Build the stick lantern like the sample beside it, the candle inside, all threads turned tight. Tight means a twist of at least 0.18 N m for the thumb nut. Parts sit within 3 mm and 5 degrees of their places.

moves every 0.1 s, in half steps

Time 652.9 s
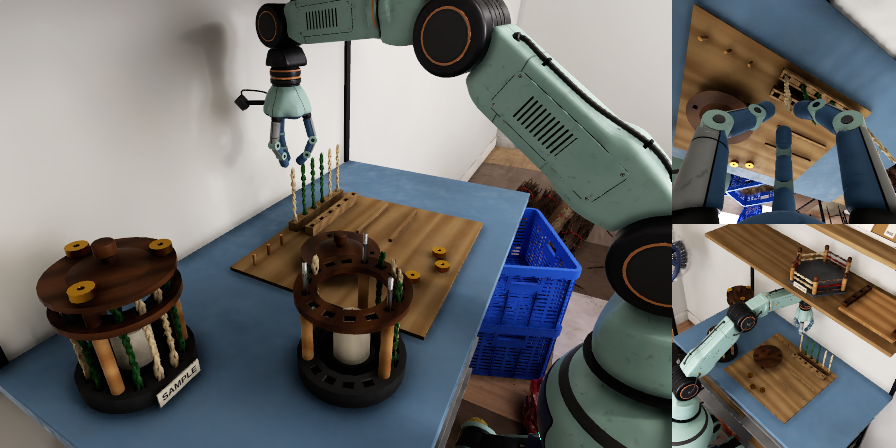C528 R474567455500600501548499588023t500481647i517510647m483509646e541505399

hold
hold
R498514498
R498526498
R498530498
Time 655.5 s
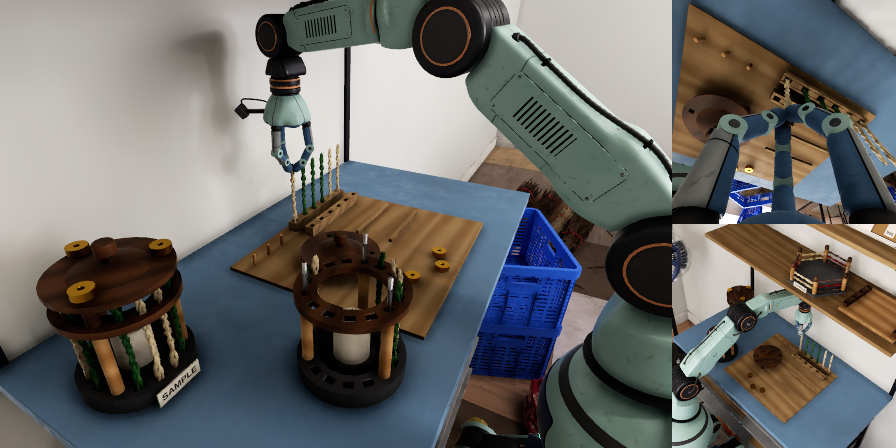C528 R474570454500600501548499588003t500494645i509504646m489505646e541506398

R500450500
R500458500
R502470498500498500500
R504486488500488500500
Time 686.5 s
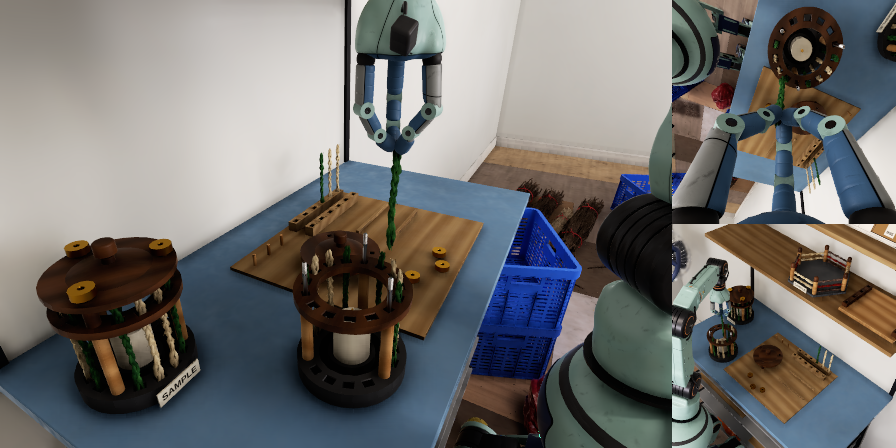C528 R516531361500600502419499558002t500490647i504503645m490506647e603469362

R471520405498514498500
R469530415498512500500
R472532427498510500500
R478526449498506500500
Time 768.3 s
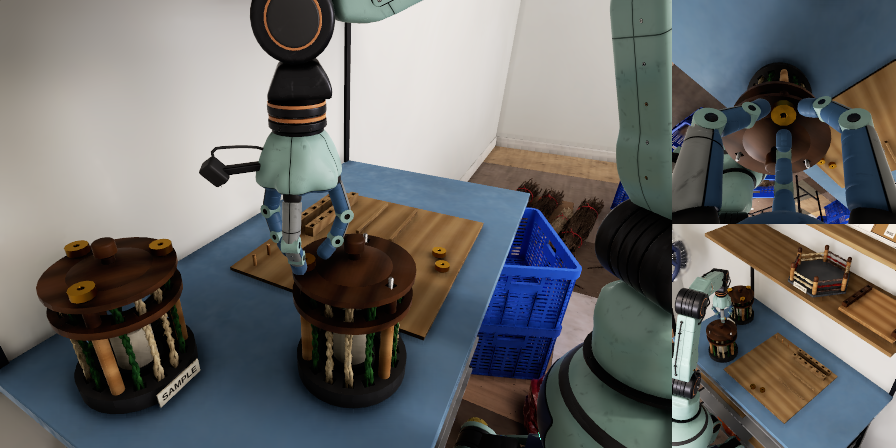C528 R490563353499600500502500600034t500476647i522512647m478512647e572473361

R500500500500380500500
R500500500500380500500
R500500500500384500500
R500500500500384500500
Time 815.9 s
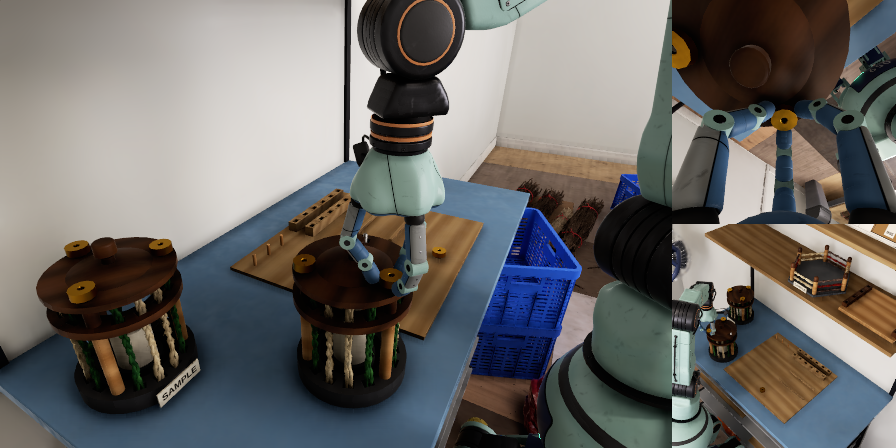C528 R515565345500600500600500490024t500481647i518510647m482510647e594470364

Rt500505498i495497498m505497498
Rt500514494i486491491m515491491
R500502500500500500500t500522489i477487484m524487484
Rt500523488i475486483m526486483
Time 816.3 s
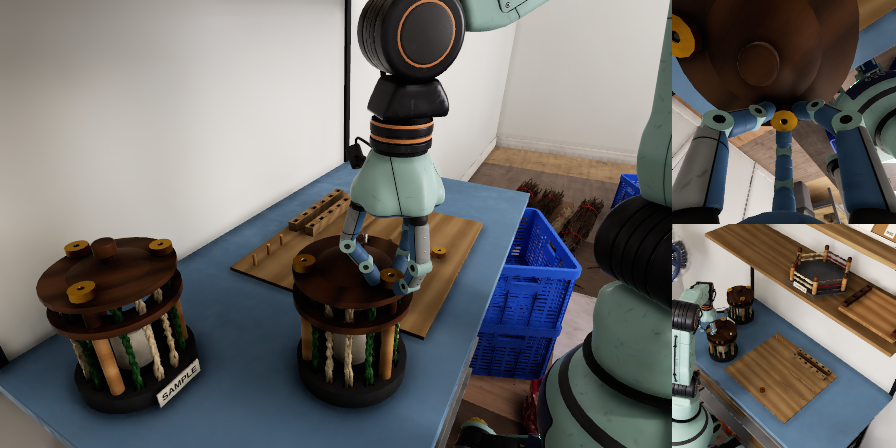C528 R515565345499600500600501495021t500482646i516509646m484509646e594470364

Rm525485483
R502500500500508500500
R502500500500548500500
R502500500500590500500
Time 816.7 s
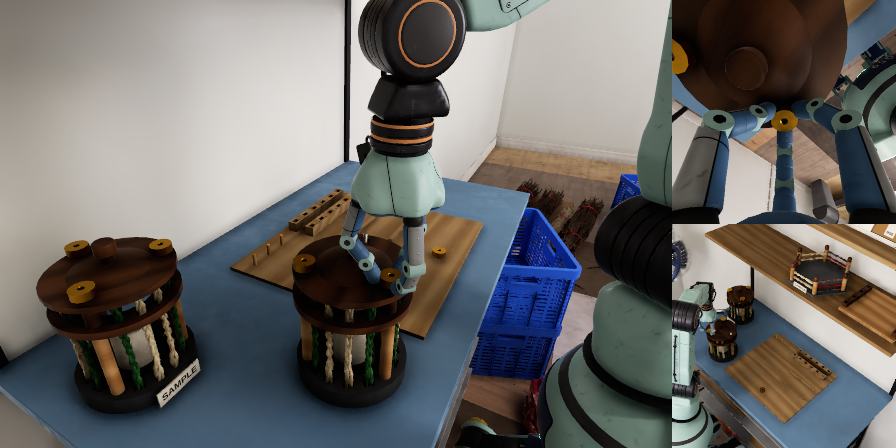C528 R515565345499600500596501472020t500483646i517508646m485510646e594470364

R502500500500608500500
R502502500500614498500
R502502500500614498500i473489483m523482482
R502502500500614498500
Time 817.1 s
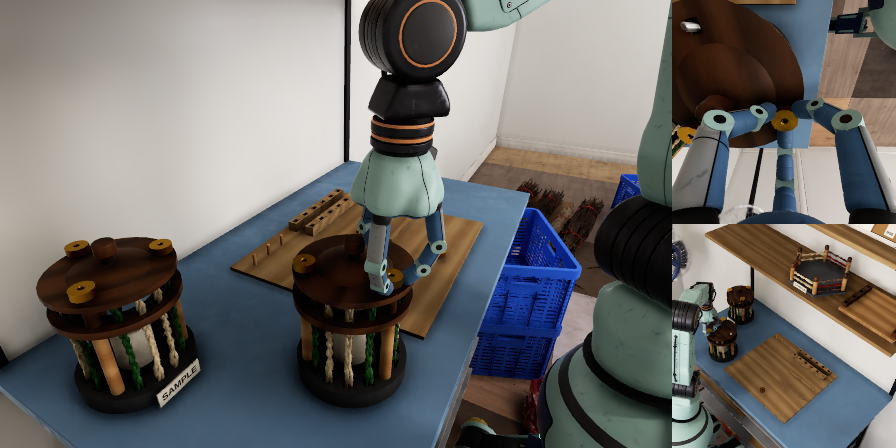C528 R516565345499600500543501410020t500483646i516508646m485510646e594470364

R502502498500614500500
R500500498500614500500
R500500498498612500500
R498500500498612500500
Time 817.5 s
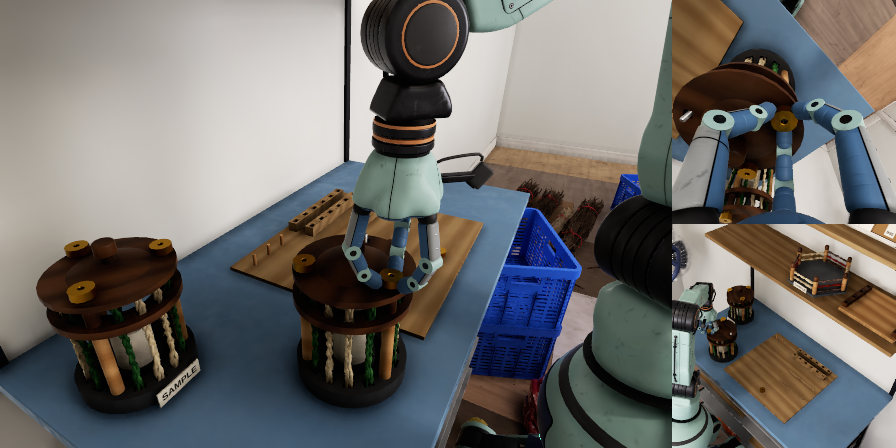C528 R516565345499600500461499408020t500483646i516508646m484509646e594470364

R498500500500612498500
R498500500500612498500
R498500500500612500500
R500500500500612502500
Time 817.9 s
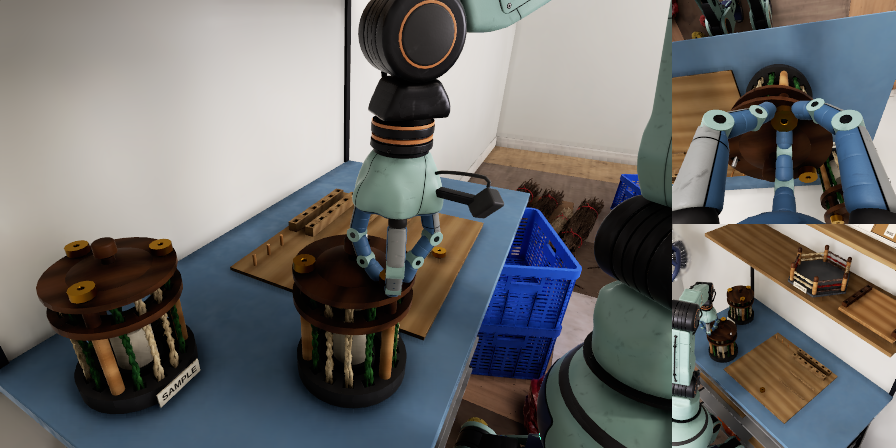C528 R516565345499600500405499469020t500483646i516508646m484510646e594470364

R500500500500612500500
R498500500500610500500
R498500502500612500500t500515493i480493490m517485489
R500500502500612500500
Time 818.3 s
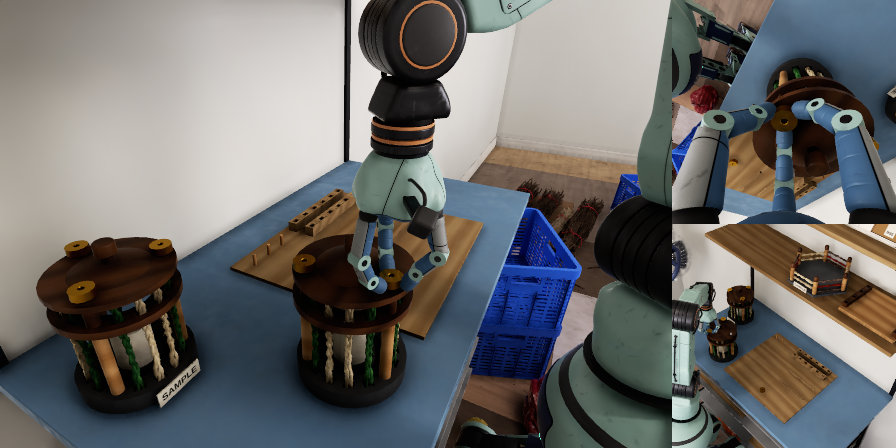C528 R516565345499600500413499550021t500482646i516508646m484510646e594470364

R500500502500612500500t500518491i477492487m520484486
R500500502500612500500t500520490i474490485m522482484
R500500502500612502500t500521489i473489484m523482483
R500500502500614502500
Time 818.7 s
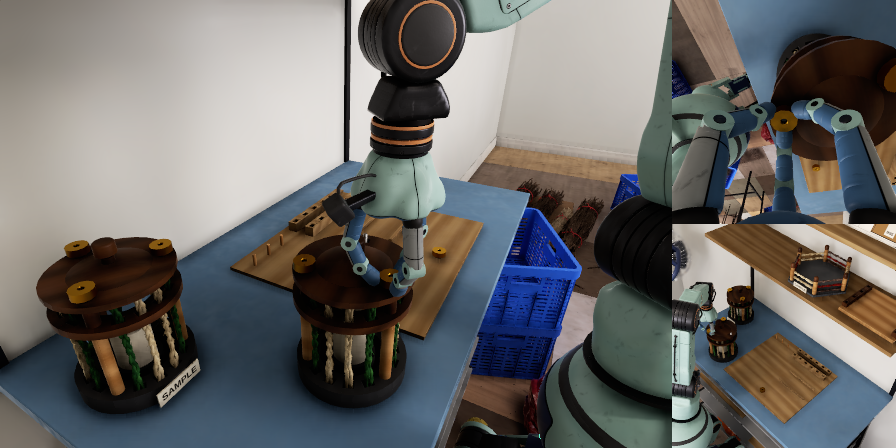C528 R515566345499600500480500598020t500482646i516508646m484510646e594470364

R502500502500612500500i473490484
R502500500500604500500
R500500500500566500500i470495484m520478483
Rt500521489i469497484m519476483
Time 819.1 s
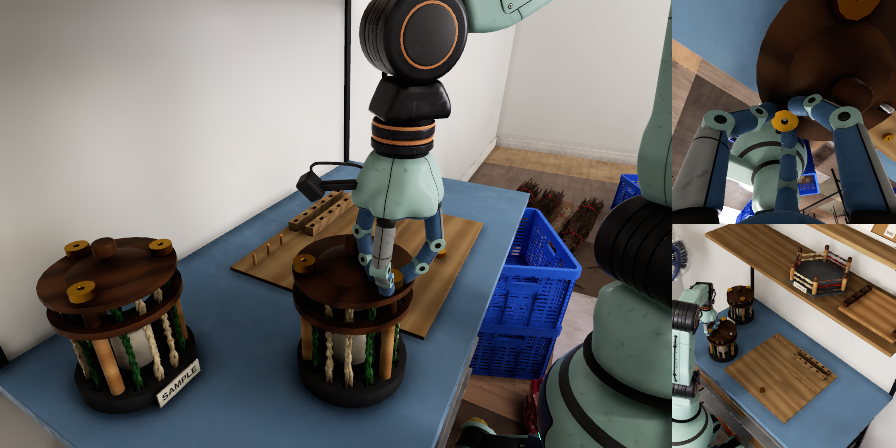C528 R516566345499600500539500592020t500483646i519503646m488514646e594470364

Ri469500484m518473483
hold
Rt500516492i475497488m516480487
Rt500505498i492499497m505493497
Rt500499500i501500500m499501500
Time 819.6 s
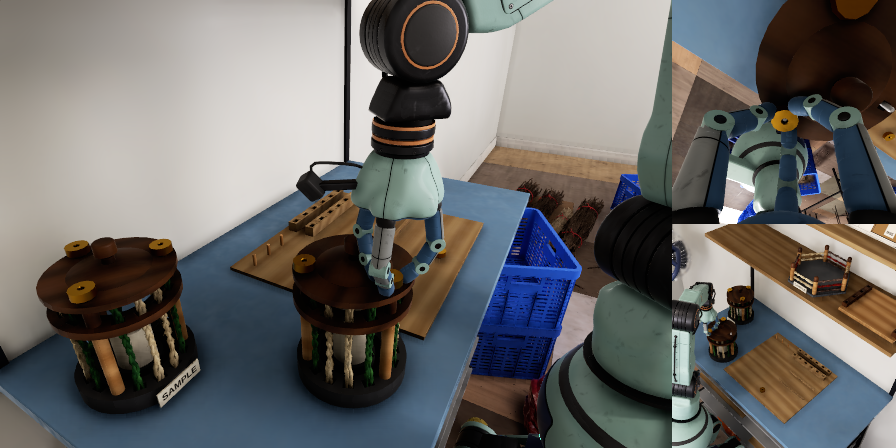C528 R516566345499600500539500592021t500482646i519503646m488514646e594470364

Rt500497500i503502500m497501500
R500500502t500496500i504503500m495502500
Rt500494499i504507500m493500500
Rt500496500i503510501m494498501
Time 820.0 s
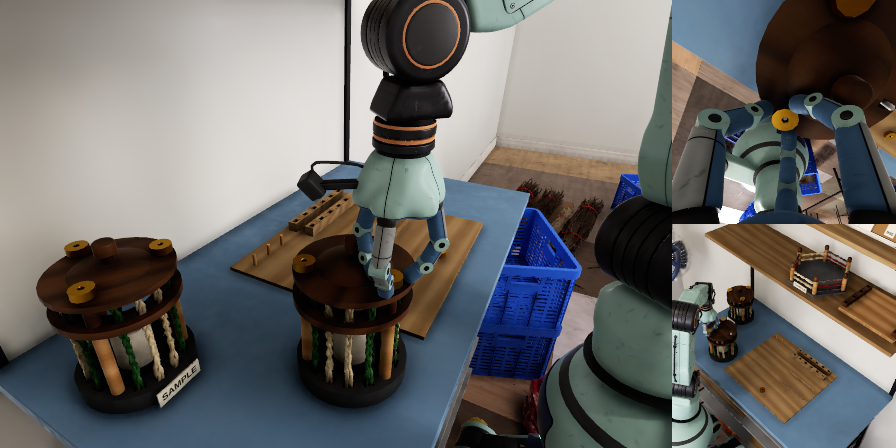C528 R516565345499600500539500592029t500477646i521503646m483516646e594470364

Ri503511501
R498496504i503513501m498498501
R500480504i503514501m499499500
R500464506t500496500i508514500m496501500
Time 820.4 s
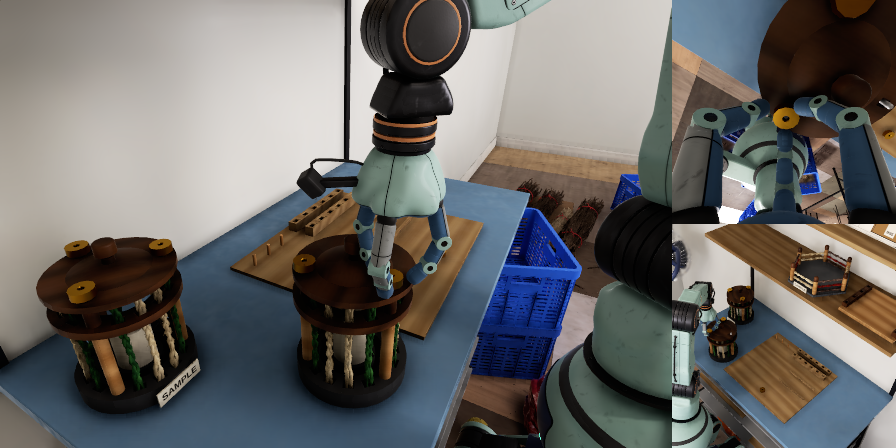C528 R516564345499600501539500592033t500475646i521512646m479513647e595470364

R500458506i508511500
R502462506500496498500i506506500
R506480516500484498500i500497500
R513498532500472500500i498494500
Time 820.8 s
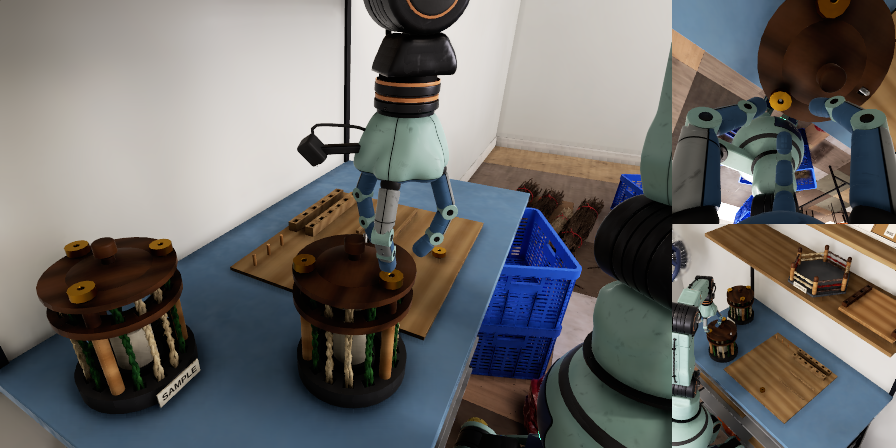C528 R517556347499600500534500594046t500471646i528521646m475515647e598470365

R520508549500458500500i497494500
R526514561500446500500
R528516567500440500500
R530516569500438500500
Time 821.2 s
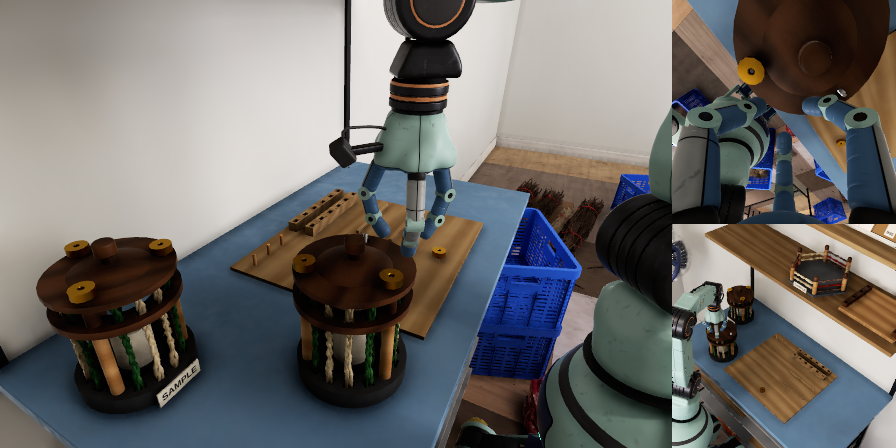C528 R522559359499600500498500600042t500471646i525515646m475515647e605469362

R530520571502436500500
R530526571502436500500
R530532569502438500500
R530536569502438500500
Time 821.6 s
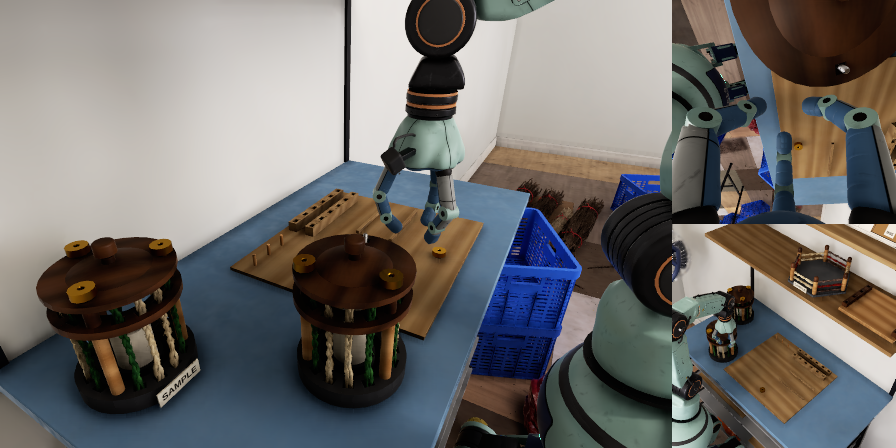C528 R529565375499600500452500588042t500471646i525515646m475515647e607469356

R530540569502436500500
R530544569502438500500
R530546571502438500500
R528546571502436500500
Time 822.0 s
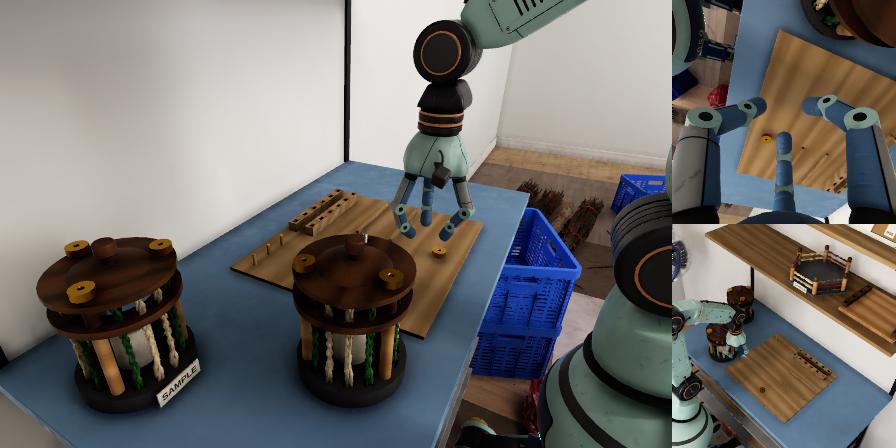C528 R536574390499600500417499556042t500471646i525515646m475515647e602469352

R528548571502436500500
R528548569502438500500
R530548571502436498500
R530548571502436498500
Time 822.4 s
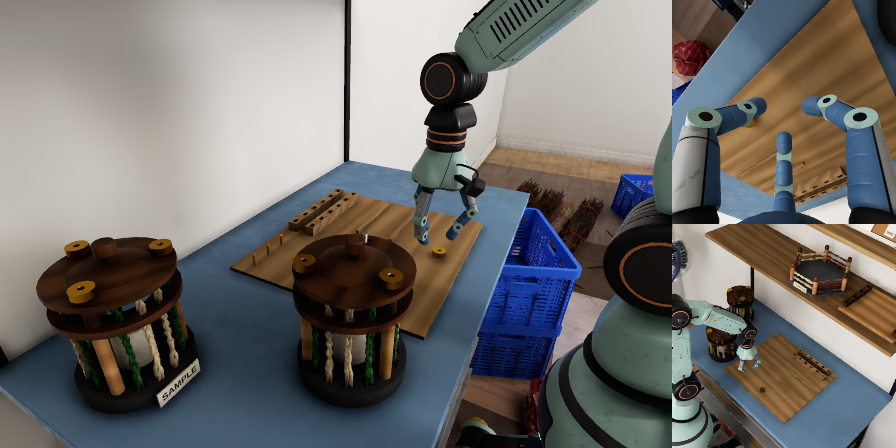C528 R543584406499600500401499512042t500471646i525515646m475515647e591469356

R530548571502436500500
R528548569502438500500
R528546565502442500500
R524540557502450500500
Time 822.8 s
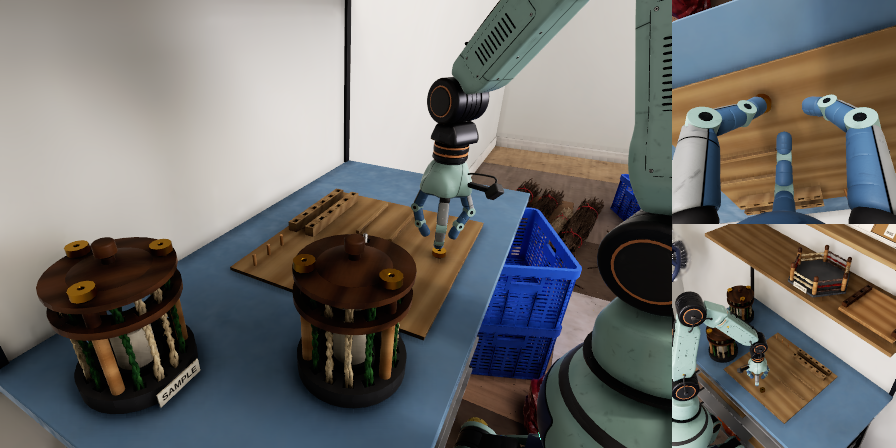C528 R549594421499600500406499467042t500471646i525515646m475515647e581472367

R515530542502464500500
R509524524502478500500
R504514510502488500500
hold
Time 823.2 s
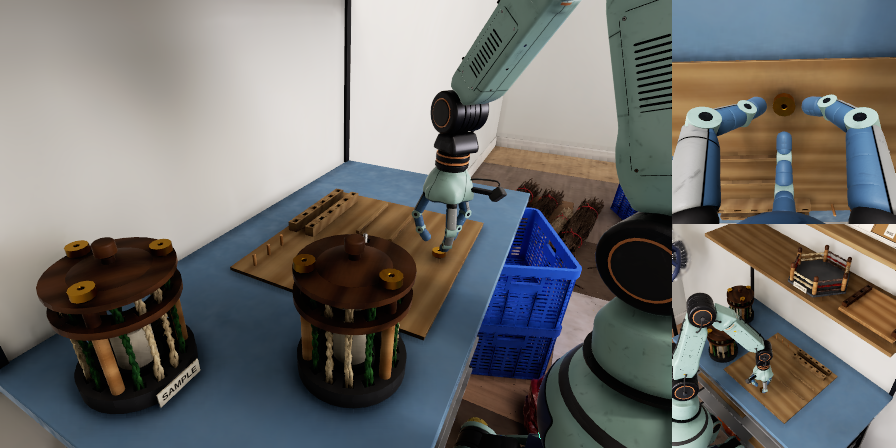C528 R552600427499600501414500449042t500471646i525515646m475515647e578474373

R500500500
hold
R500502500
R500514500500500498500
R498528500
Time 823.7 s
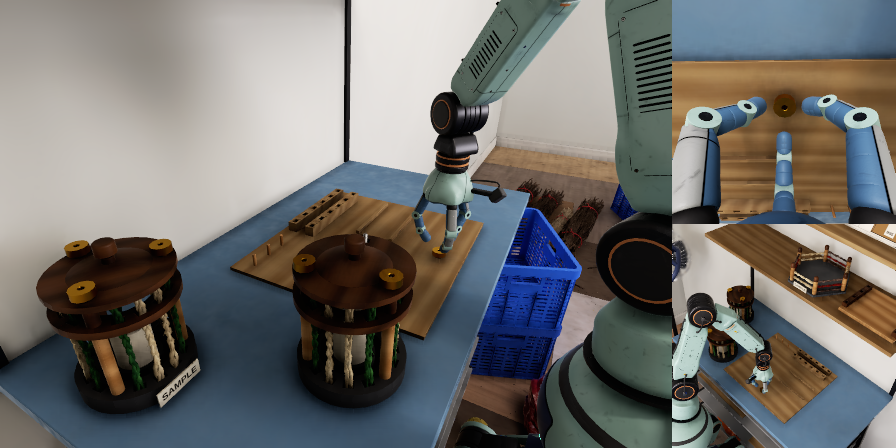C528 R552601427500600501414500449042t500471646i525515646m475515647e577474374

R498532500
R500528500
R502516498
hold
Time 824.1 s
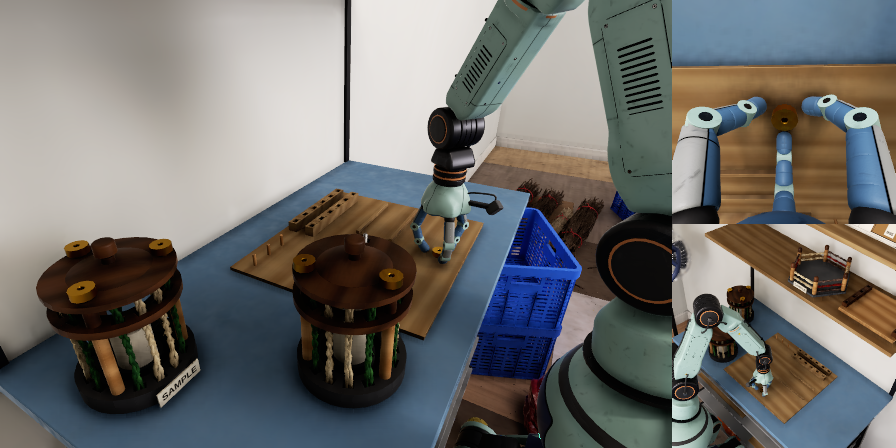C528 R552607427500600501414501449042t500471646i525515646m475515647e575476378

R500500500
Rt500506500i496497500m505497500
Rt500512500i491494500m511494500
Rt500512500i490494500m511494500
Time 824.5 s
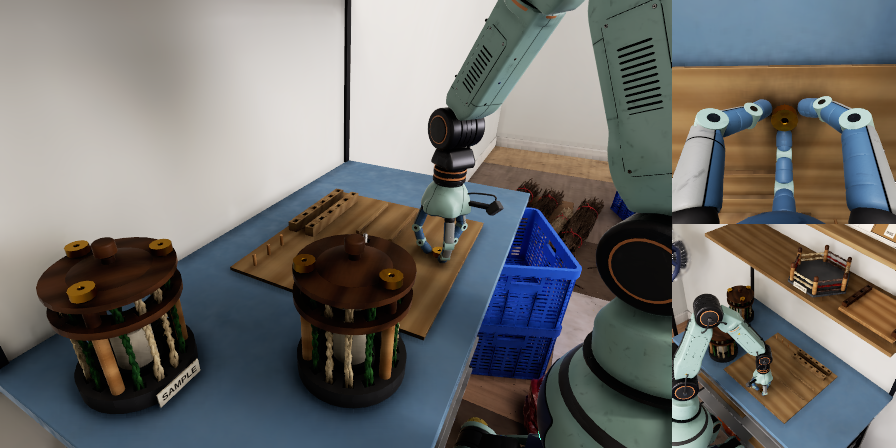C528 R552607427500600501414501449027t500480647i520511646m481511647e575476378

Rt500505500i494497500m505497499
Ri499500500
Rt500508496i490494495m512492494
Rt500517491i480489488m521487487
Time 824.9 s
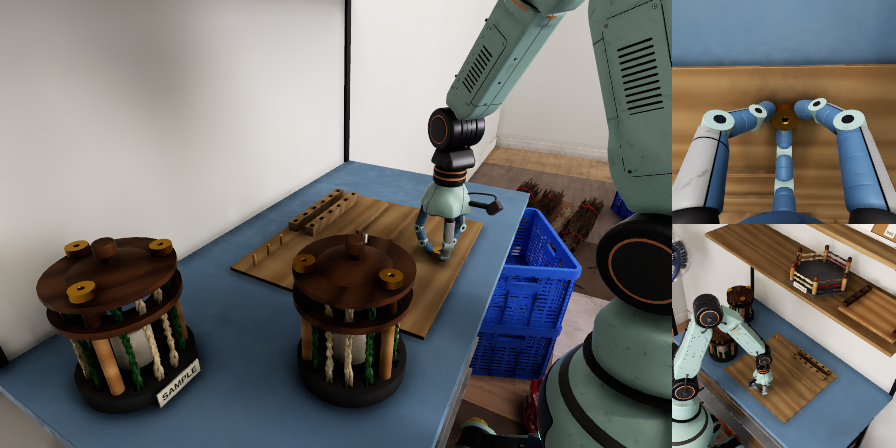C528 R552607427500600501414501449022t500482646i518510647m484510647e575476378

Rt500522488i474485482m527484481
Rm526485482
Rt500520489m525486483
Rm525486484
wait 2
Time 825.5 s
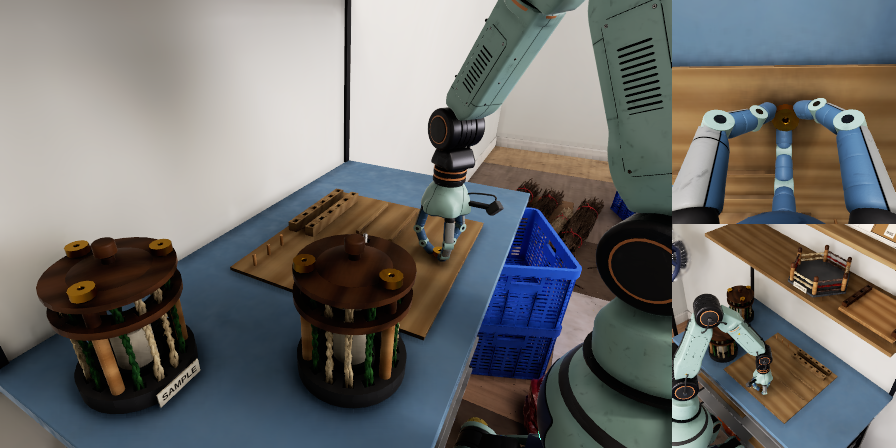C528 R552607427500600501414501449020t500483646i517509646m485509646e575476378

R498480498500498500500
R496462494500494500500
R487452482500480500500
R477450469500464500500
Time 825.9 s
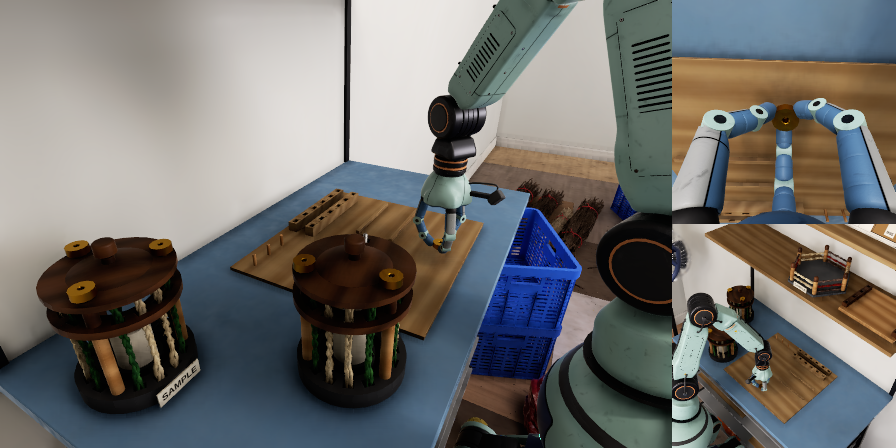C528 R551600425500600501418501443020t500483646i517509646m485509646e578474372

R469452457500452500500
R464458451498444500500
R462462449498440500500
R460462447500438500500
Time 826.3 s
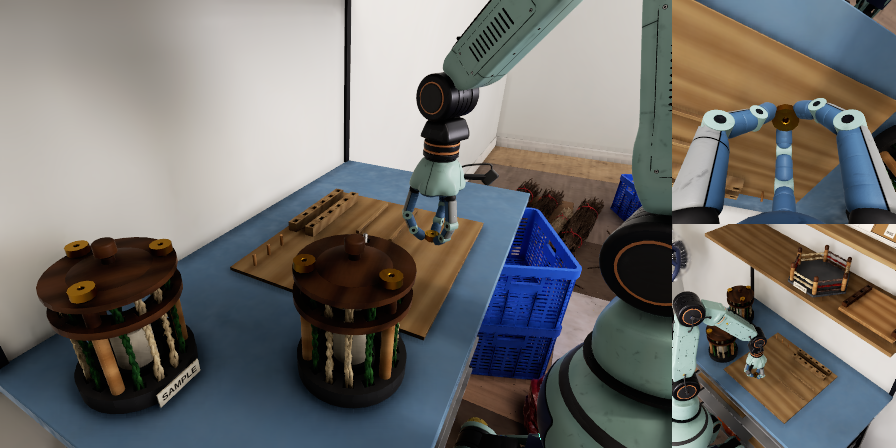C528 R543590415500600501448501415020t500483646i517509646m485509646e584471363

R460462447498438500500
R460460449498440500500
R460460449498440500500
R460460447498438500500
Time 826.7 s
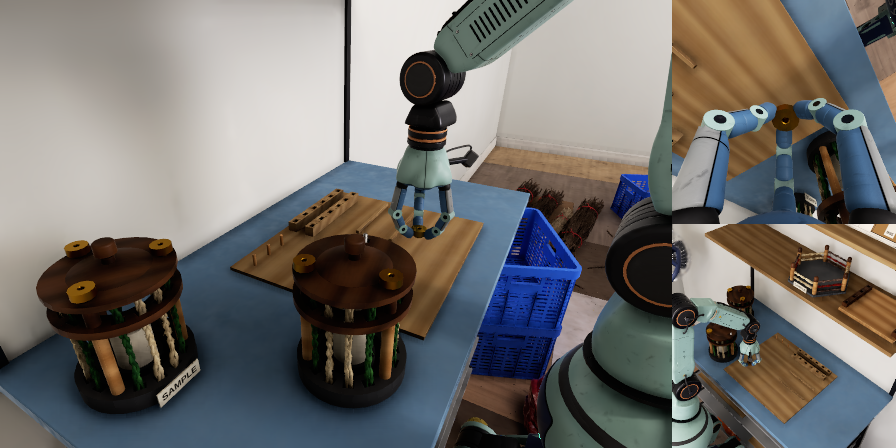C528 R534581404501600501492501400020t500483646i517509646m485509646e589470358

R460462447498438502500
R460462447498438502500
R462462447498440500500
R462460447498440500500
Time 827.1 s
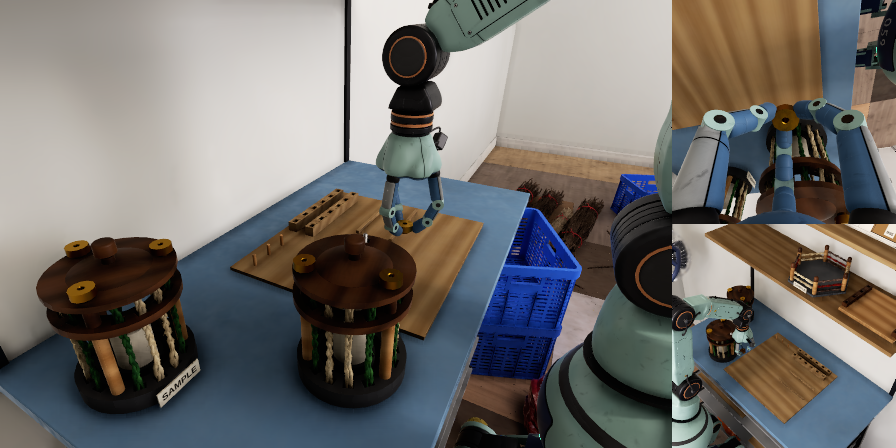C528 R525573392500600501538501408020t500483646i517509646m485509646e594469357

R462460447498440500500m525487484
R460460447498438502500
R460462447498438502500
R462464451498442500500
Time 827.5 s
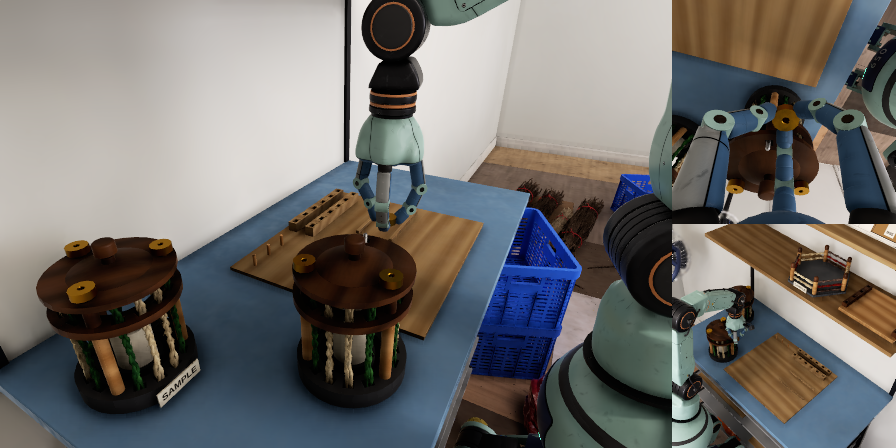C528 R517564380500600501576501435020t500483646i517509646m485509646e595469359

R467466457500448500500
R471474463500456500500
R481494475498472500500
R490510484498484500500
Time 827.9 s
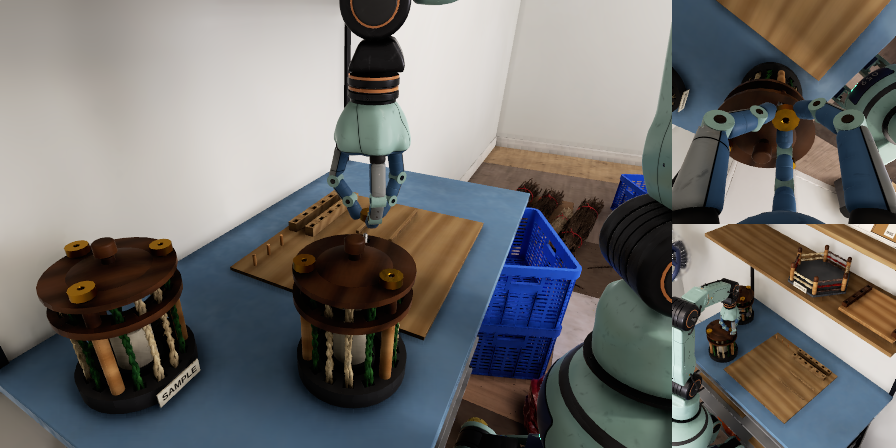C528 R510559372500600501593500463020t500483646i517509646m485509646e592470361

R496508492498492502500
hold
hold
R498508500
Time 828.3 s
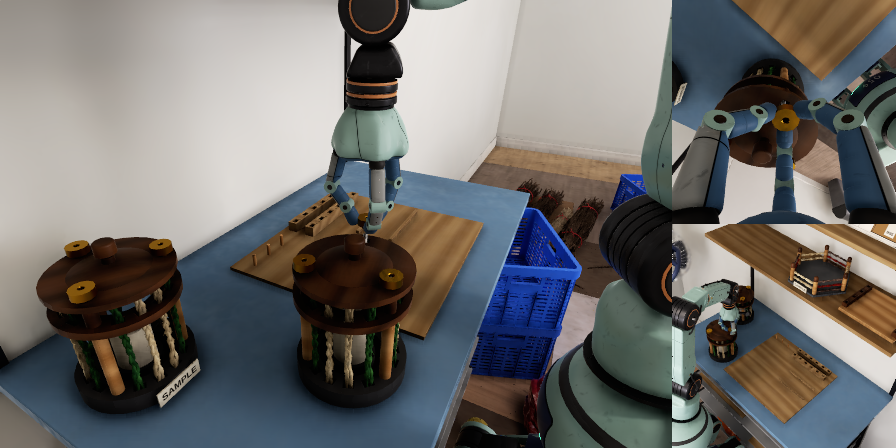C528 R510560371499600500594501466020t500483646i517509646m485509646e592470361

R496514498500502500500
R498512498i473485482m524487485
R500510500
R500510500t501518491i476487485m522489488
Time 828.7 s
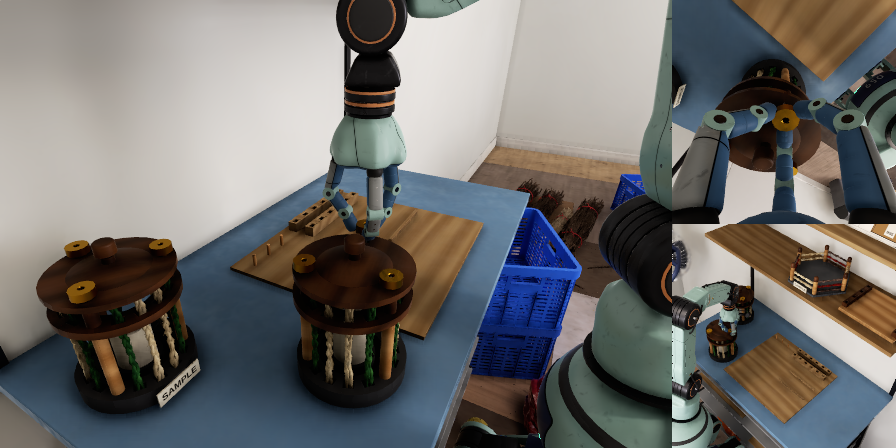C528 R509563371499600500594501466020t500483646i517509646m485509646e590470361

R500510500t501514493i481489488m517491491
R500508500i480489488
R500506500
Rt501514493
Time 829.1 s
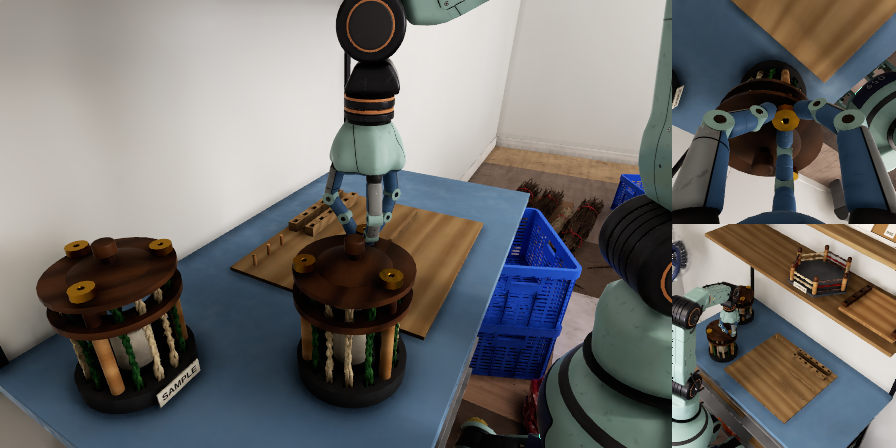C528 R509565371499600500594501466021t500483646i517509646m485510646e590470361

R500504500500508500500t501516492i478488487m520489489
R500504500500546500500t501518490i475486484m523488486
R500502500500588498500t501520489i473485482m525486484
R502502500500608498500t501520489m524486485
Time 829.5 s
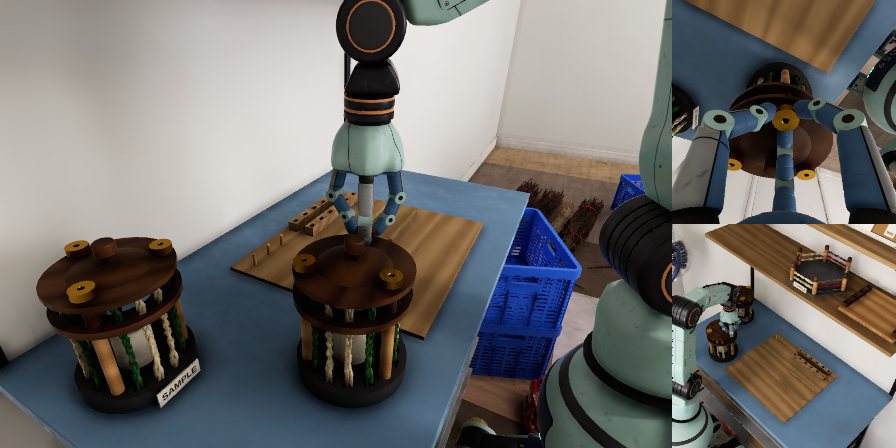C528 R509565371499600500577501436020t500483646i518509646m485510646e590470361

R502504500500610500500t501520489i473486482
R502502500500612500500t501520489
R502502500500612500500
R502504498500612500500
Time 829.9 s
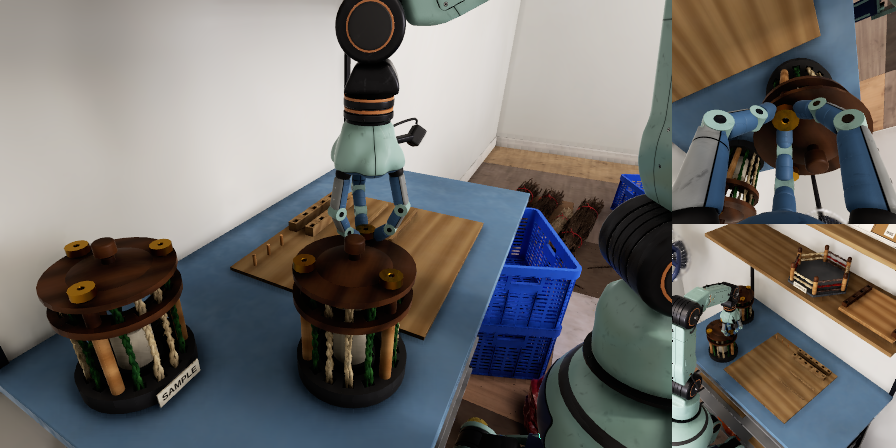C528 R509565371499600500506501400020t500483646i517509646m485509646e590470361

R502502498500614500500
R502502498500610500500
R500502498498612500500
R500502496498612500500
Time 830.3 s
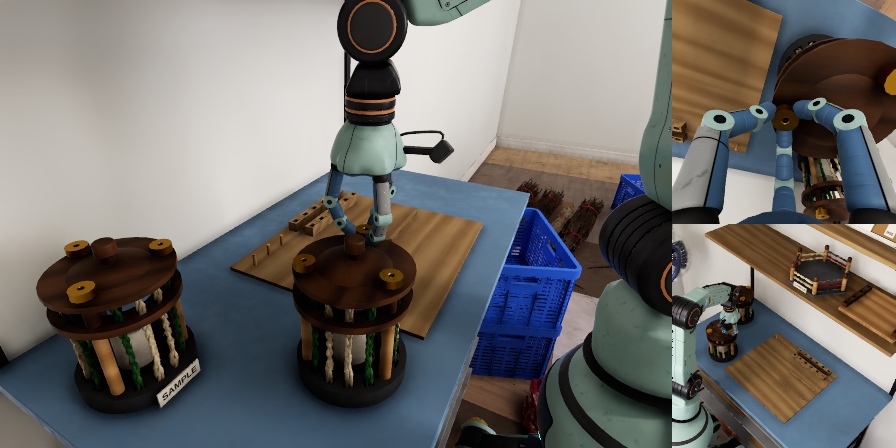C528 R509565372499600501429500430020t500483646i517509645m485509646e590470361

R500502496500610500500
R500502496500612500500
R500502498498612500500
R498502498498612500500
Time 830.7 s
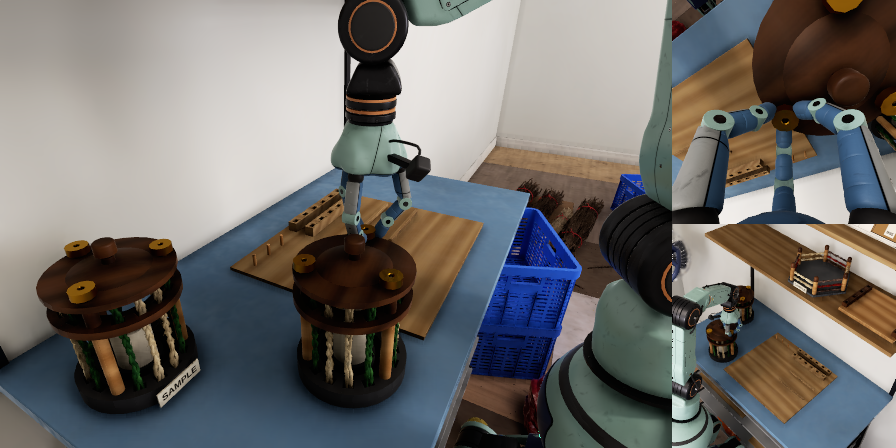C528 R510565372499600500400499505020t500483646i517509645m485509646e590470361

R498502498500614500500
R498502498500612500500
R498502498500612500500
R496502500500612500500
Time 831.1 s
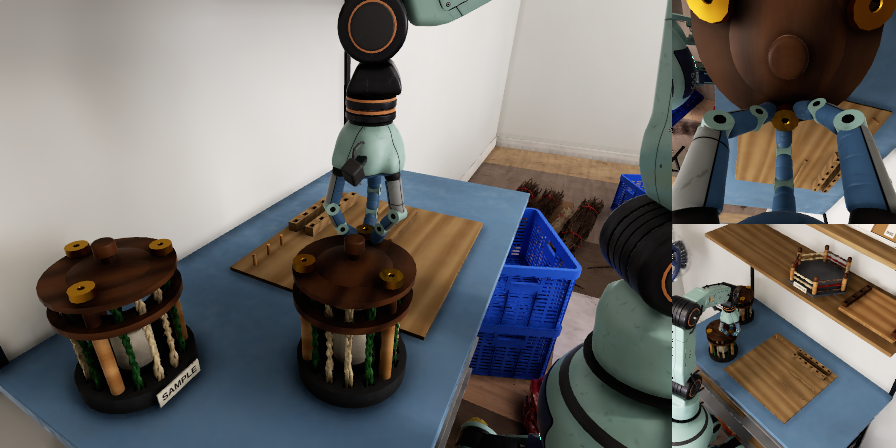C528 R510565371500600500436499577020t500483646i517509645m485509646e590470361

R496502500500612500500
R498502500500610502500
R498502502500614502500
R498502502500612500500
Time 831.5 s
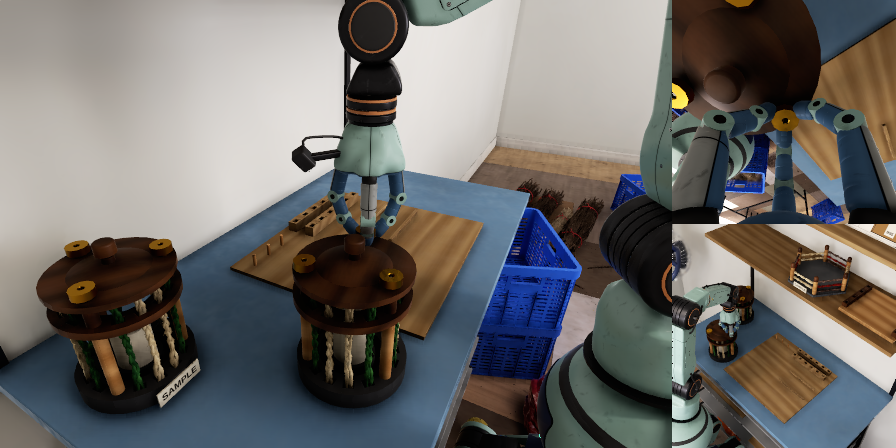C528 R510565371499600500515500599020t500483646i517509645m485509646e590470361

R498502502500612500500
R498502502500610500500
R498502504500612500500t501516492i479489488m519491489
R500502504502612500500t500505498i492496497m507497497
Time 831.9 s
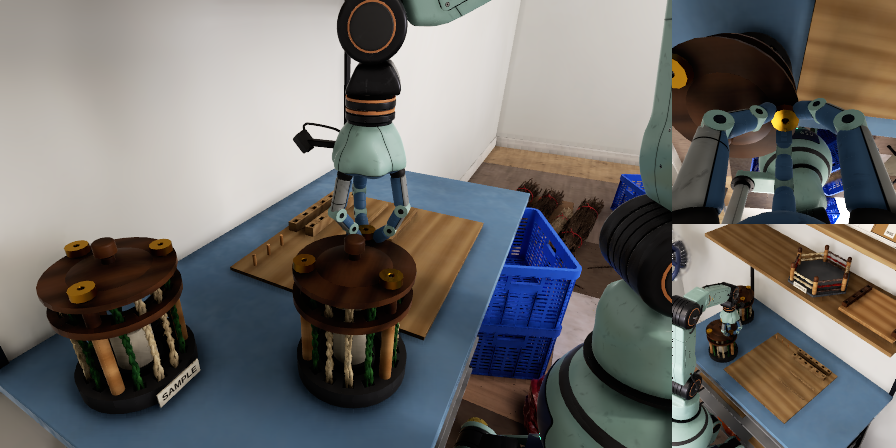C528 R510565371499600500584501555020t500483646i517509645m485509646e590470361

R500502504502604500500t500499500i501500500m499500500
R500502504500566500500t500497500i503501500m498501500
Rt500496500i504502500m497502500
Ri503502500
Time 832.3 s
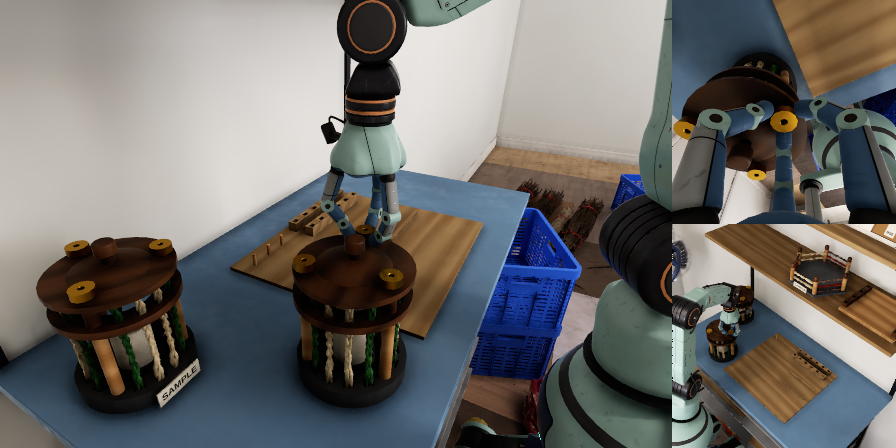C528 R510565371499600500600501509027t500479646i520510646m481510647e590470361

Ri500501500
R500500500500492500500i499500500
R500492500500452500500t500499500m498501500
R500486500500408500500i501501501
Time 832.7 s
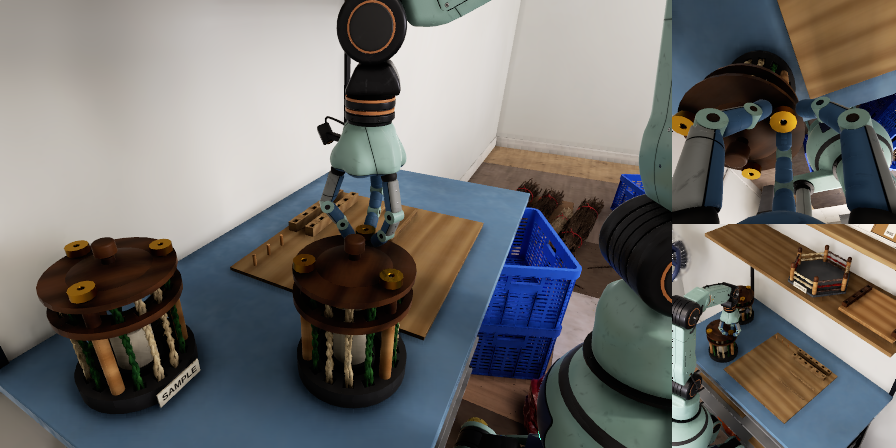C528 R510564371499600500597501524030t500477646i520511646m480511647e590470361

R500488500500386500500t500498500
R500494500500382500500
R500498500500384500500
R500498500500382500500
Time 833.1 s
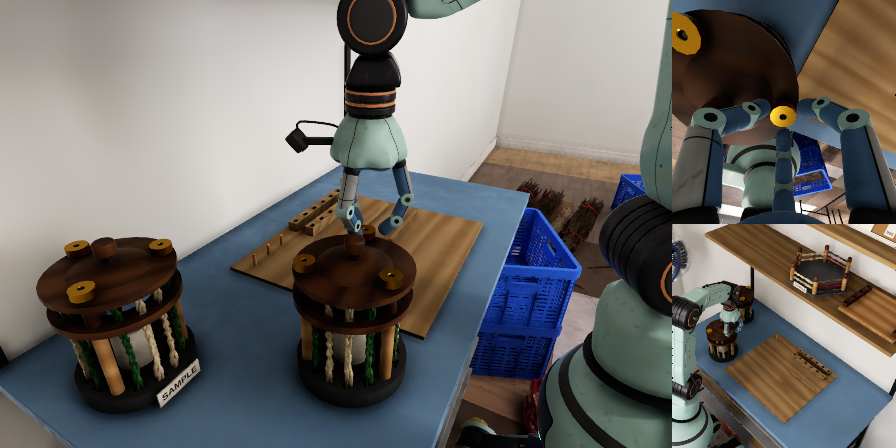C528 R510563371499600500544500590033t500475646i521512647m478512647e591470361

R500498500500382500500
R500500500500384500500
R500500500500382500500
R500500500500382500500
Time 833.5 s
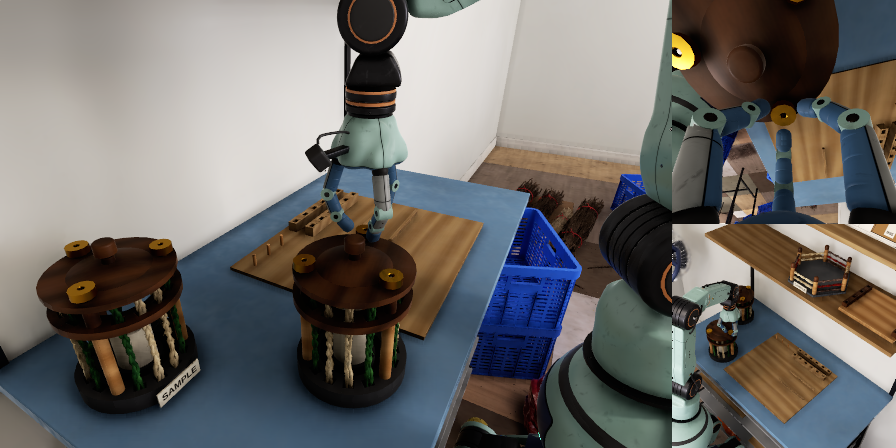C528 R510563371499600501458499591033t500475646i521512647m478512647e591470361

R500500500500382500500
R500500500500384500500
R500500500500386500500
R500500500500384500500
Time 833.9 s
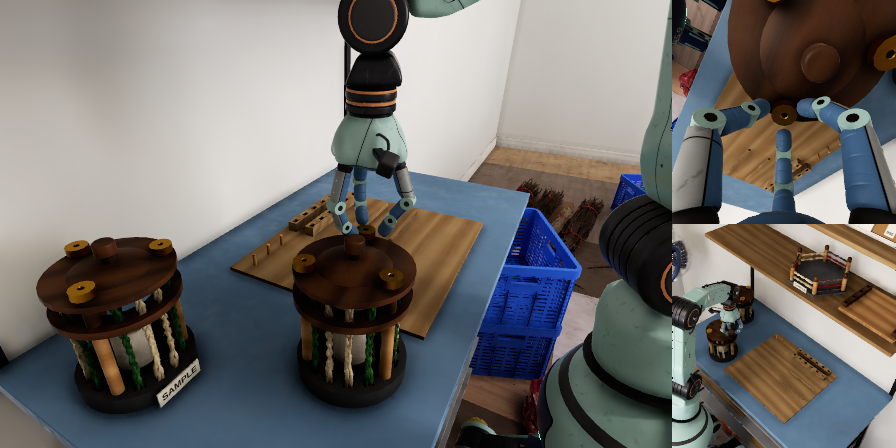C528 R510562371499600500403499525033t500475646i521512647m478512647e591470361

R500500500500382500500
R500500500500384500500
R500500500500382500500
R500500500500384500500
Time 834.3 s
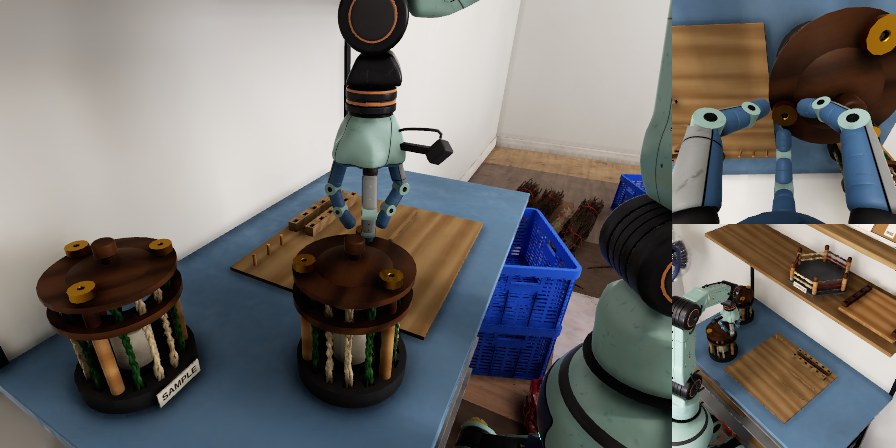C528 R510562371499600500419499441033t500475646i521512647m478512647e591470361

R500500500500382500500
R500500500502382500500
R500500500502382500500
R500500500500382500500
